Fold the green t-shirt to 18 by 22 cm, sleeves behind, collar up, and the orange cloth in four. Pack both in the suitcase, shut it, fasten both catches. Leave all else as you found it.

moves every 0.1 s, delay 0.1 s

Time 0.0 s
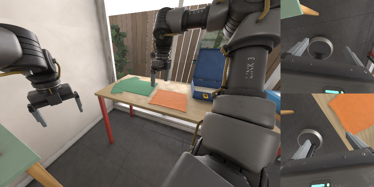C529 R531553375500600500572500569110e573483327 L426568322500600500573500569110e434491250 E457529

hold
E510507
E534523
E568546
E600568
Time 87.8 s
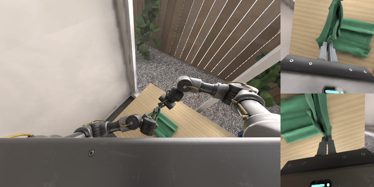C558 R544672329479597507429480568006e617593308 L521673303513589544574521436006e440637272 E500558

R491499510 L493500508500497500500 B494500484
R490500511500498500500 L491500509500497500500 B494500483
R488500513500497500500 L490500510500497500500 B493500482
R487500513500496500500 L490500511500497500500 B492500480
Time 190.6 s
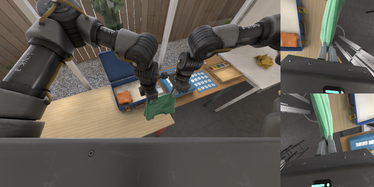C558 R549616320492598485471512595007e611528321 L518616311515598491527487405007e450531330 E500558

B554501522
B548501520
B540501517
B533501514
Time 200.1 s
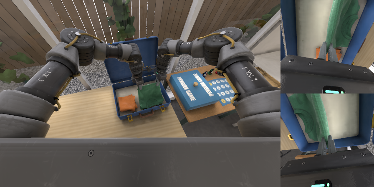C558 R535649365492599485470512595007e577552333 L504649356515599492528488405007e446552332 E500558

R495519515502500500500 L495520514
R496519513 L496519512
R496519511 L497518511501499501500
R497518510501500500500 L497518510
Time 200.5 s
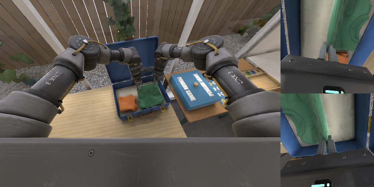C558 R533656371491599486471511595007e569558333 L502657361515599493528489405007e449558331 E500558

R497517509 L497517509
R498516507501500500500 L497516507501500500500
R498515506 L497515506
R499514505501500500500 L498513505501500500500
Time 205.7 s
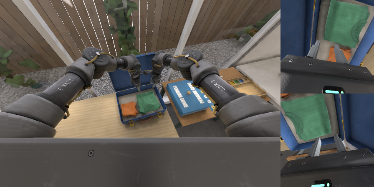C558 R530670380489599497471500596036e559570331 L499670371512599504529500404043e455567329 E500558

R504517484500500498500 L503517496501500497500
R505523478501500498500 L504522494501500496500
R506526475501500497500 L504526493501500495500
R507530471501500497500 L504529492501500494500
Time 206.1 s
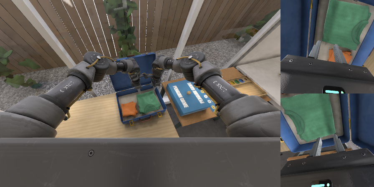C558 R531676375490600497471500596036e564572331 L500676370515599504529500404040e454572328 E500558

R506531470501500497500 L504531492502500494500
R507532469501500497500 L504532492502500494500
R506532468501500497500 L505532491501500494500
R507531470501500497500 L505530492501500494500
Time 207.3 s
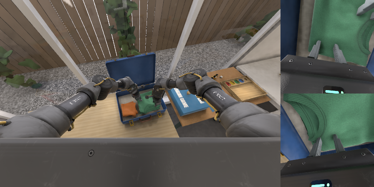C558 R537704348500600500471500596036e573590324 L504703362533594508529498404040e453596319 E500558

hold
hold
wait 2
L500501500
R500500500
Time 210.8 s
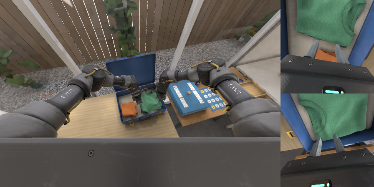C558 R543686350499600500471500596036e584577328 L502693346517599504529499404050e447585325 E500558

R490482500 L492502475498500506500
R489483500 L495506481499500505500
R489485500 L497514485499501504500
R489486500 L498521489499501504500
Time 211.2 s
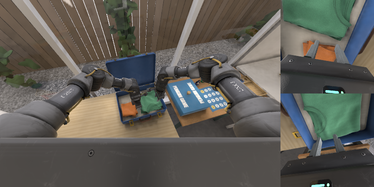C558 R539679350499600500471500596036e584573330 L499694336509600503529500404050e446585325 E500558

R489487499 L499524493
R489488499 L500522496
R490489500 L500518500
R492491500 L500515500
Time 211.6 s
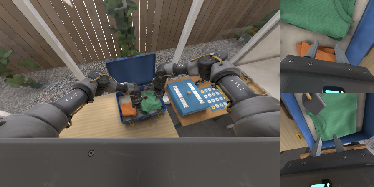C558 R534674350500600500471500596036e581570331 L499703334507600501529499404050e450592321 E500558

R494494500 L500510500
hold
hold
hold
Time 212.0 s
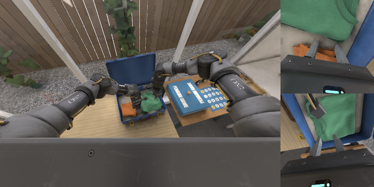C558 R533672350500600500471500596036e580569331 L499706334507600502529500404050e451594320 E500558

L501500500500499501500
L502501501499499502500
L503501500
L503501500
L504500501
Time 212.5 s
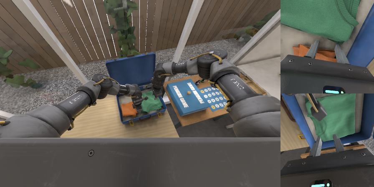C558 R533672350500600500471500596036e580569331 L500706334505600501530499404050e454594319 E500558

L505500502
L507500502
L508500502e506505496
L509500502e506506495
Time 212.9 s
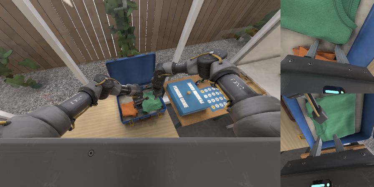C558 R533672350500600500471500596036e580569331 L502706335505600501529499404050e456594319 E500558

L509500502e506506495
R500500500 L508500502
L507500502
L505500502
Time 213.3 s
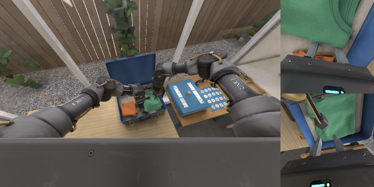C558 R533672350500600500471500596036e580569331 L505706336505600501529499404050e458596317 E500558

hold
hold
L500499500
hold
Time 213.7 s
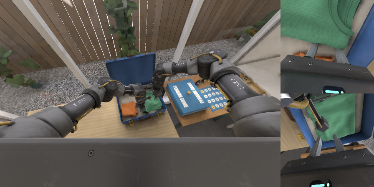C558 R533672350500600500471500596036e580569331 L506706336505600501529499404050e460597317 E500558

hold
hold
L495496498
L491492497501500499500
L489486498501500498500
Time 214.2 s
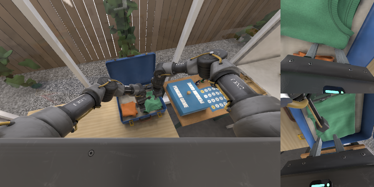C558 R533672350500600500471500596036e580569331 L506706336505600501529499404050e459596317 E500558

L492482498501500497500
L494476500
L497472501500501498500
L499469503500501498500
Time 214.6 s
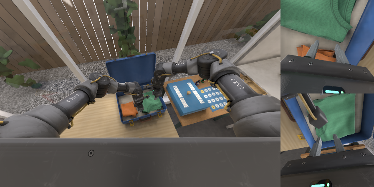C558 R533672350500600500471500596036e580569331 L503699335508600502529500404050e450592321 E500558

L498470503500500498500
L499470503500500498500
L498471503500500498500e488480509
L499473502500500498500e490480508
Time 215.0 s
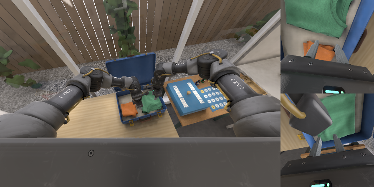C558 R533672350500600500471500596036e580569331 L502687337510599503529500404050e444585325 E500558

L499475503
L500479502500500499500
L500482502500500499500
L500489501
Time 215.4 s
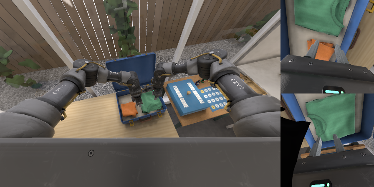C558 R533672350500600500471500596036e580569331 L502678338512599503529499404050e440579328 E500558

hold
hold
hold
R500498502500500500506 L498500499500500500480
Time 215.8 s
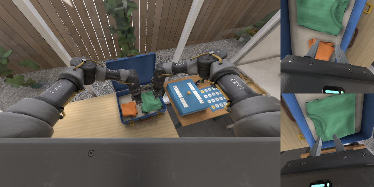C558 R533672350500600500471500596036e580569331 L502675338513599503529499404050e439577328 E500558

R498495504501500501500 L496500497
R496491508502500502500 L491499495
R495487512503500503500 L488498493
R494483517504499504500 L483497491
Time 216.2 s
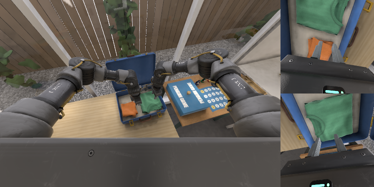C558 R532670352498600502471498596042e580568331 L499675337513599503529499404030e437577328 E500558

R492479521505499505500 L481497488
R491476524505498506500 L477496486
R490473526506498507500e507482502 L474496484
R489470529507498508500 L471495484
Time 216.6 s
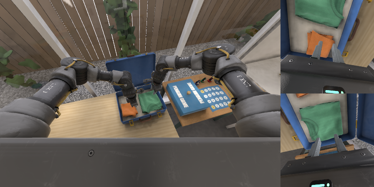C558 R529662360491599508469490595042e582563332 L492673332513599503529499404030e430577328 E500558

R488469530507499508500 L470496483e470494497
R487466533508499509500 L468495481
R487465534508498509500 L467495480
R487464535508498509500 L466494480
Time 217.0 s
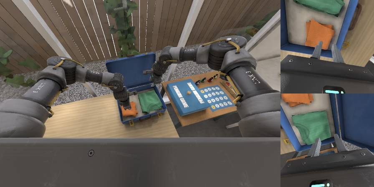C558 R524648374478596518469476592042e586555332 L479671324513599503529499404030e415574325 E500558

R487463536508498509500 L466495480
R487463535508498509500 L466495480
R487464535509498509500 L466495479
R487464534509498509500 L467495480
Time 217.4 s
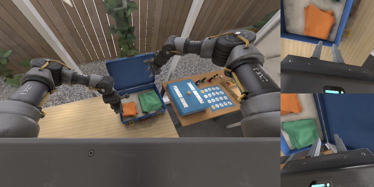C558 R519636385468591526470465589042e587551332 L467669317513599503529499404030e405574322 E500558

R488467531508498509500 L469495481e470493487
R489467530507499508500 L471495482
R490470528507499507500 L473495484
R491473526506499507500e496492501 L475497486
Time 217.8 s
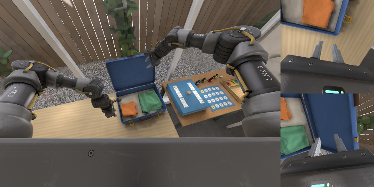C558 R515623397458584534473453584042e587548332 L456668310513599503529499404030e393572317 E500558

R491476523506498506500 L478497487
R493479519505499505500 L481497489
R494483515504499504500 L485498490
R497487511503500504500 L489499493
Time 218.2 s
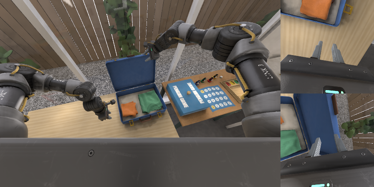C558 R511615406451578539475445580042e585546333 L448666306513599503529499404030e384571311 E500558

R498492507 L493499495
R499496504501500501500
hold
hold
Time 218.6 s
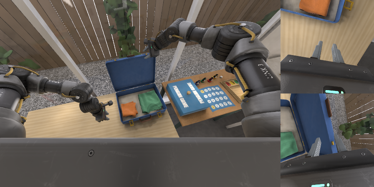C558 R510612408449576540477443579042e584546333 L445666304513599503529499404030e380570309 E500558

hold
L508500504500500500540
L517500509500500500540
L524501514500500501540
L527502516500500501540
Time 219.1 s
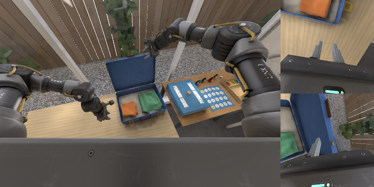C558 R510611409449576540476443579042e585546333 L448666306513599503529499404038e383571311 E500558

L530503518500500501540
L531504518500500501529e536501520
R500500499 L533506519
L534507520500500501500
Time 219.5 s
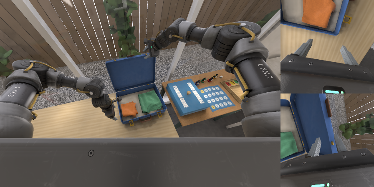C558 R510612408449576540476443579042e584546333 L458667312512599503529499404095e395572318 E500558

L536508521
L536509522500500501500
L535511523500500501500
L535512523500500501500
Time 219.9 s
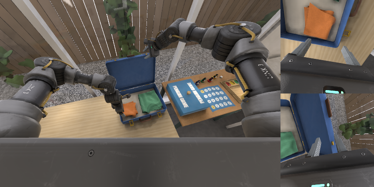C558 R510612408449576540476443579042e584546333 L472671320511599503529499404096e410574324 E500558

L535515523500500501500e542507507
L536519524500500501500
L535524524500500502500
L533527523
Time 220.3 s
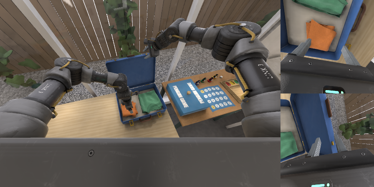C558 R510612408449576540476443579042e584546333 L485676329509600502529499404096e426577327 E500558

L528528520500500501500
L522530516500500501500
L515531510500500501500
L509532506501500502500
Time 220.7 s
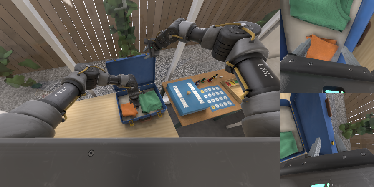C558 R510612408449576540477443579042e584546332 L496687337507600501529499404096e441584325 E500558

L505533504
L504532502501500501500
L503528501
L502523500500500500500
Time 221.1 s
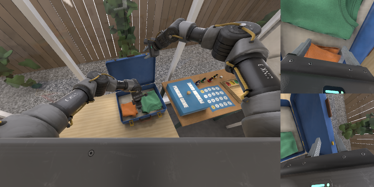C558 R510612408449576540476443579042e584546333 L499700339505600501529500404096e451592321 E500558

L501514501
L502506501
L503501501
L505500501
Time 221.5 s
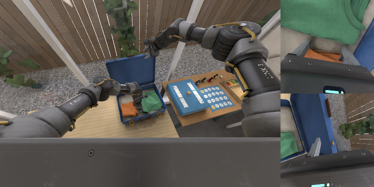C558 R510612408449576540476443579042e584546333 L500706340505600501529499404096e455597318 E500558

L506500501
L507500502
L508500502
L508499502
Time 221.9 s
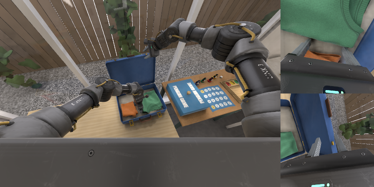C558 R510612408449576540476443579042e584546333 L502706340505600501529499404096e458597317 E500558

L508499502
L508500502
L507500502
L506500502
